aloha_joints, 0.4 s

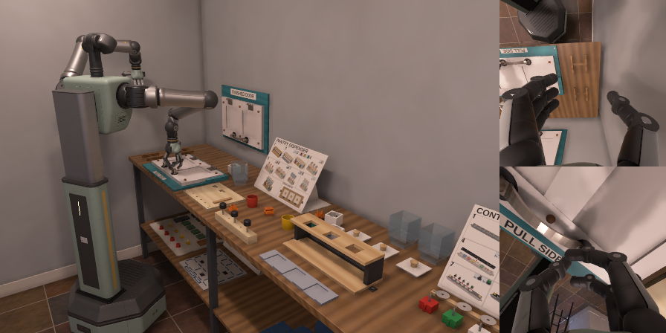R joints 86 56 -116 135 -70 -22 -119, 321 -241 899, 0 0 -100, 25 -97 0, 34, tips 0 -27 145, 23 -13 126, 0 25 147, -23 -13 126. L joints 139 19 -132 82 -76 49 12, 578 191 1272, -1 0 -100, 63 77 -1, 76, tips 0 48 145, 23 -46 147, 0 -46 146, -23 -46 147. Torso joints 823. Base. Camera -1442 -1523 1619, 86 39 -32, 41 -91 0
[2.433, 0.324, -2.312, 1.431, -1.335, 0.856, 0.209, 0.60, 0.000, 0.048, 0.145, 0.023, -0.046, 0.147, 0.000, -0.046, 0.146, -0.023, -0.046, 0.147, 1.495, 0.969, -2.023, 2.352, -1.215, -0.388, -2.070, 0.27, 0.000, -0.027, 0.145, 0.023, -0.013, 0.126, 0.000, 0.025, 0.147, -0.023, -0.013, 0.126, 0.823, 0.000, 0.000, 0.000]

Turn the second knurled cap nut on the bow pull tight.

[2.432, 0.323, -2.312, 1.431, -1.334, 0.855, 0.209, 0.61, 0.000, 0.048, 0.144, 0.023, -0.046, 0.147, 0.000, -0.046, 0.146, -0.023, -0.046, 0.147, 1.507, 0.965, -2.057, 2.342, -1.182, -0.395, -2.827, 0.26, 0.000, -0.027, 0.145, 0.023, -0.013, 0.126, 0.000, 0.025, 0.147, -0.023, -0.013, 0.126, 0.823, 0.000, 0.000, 0.000]
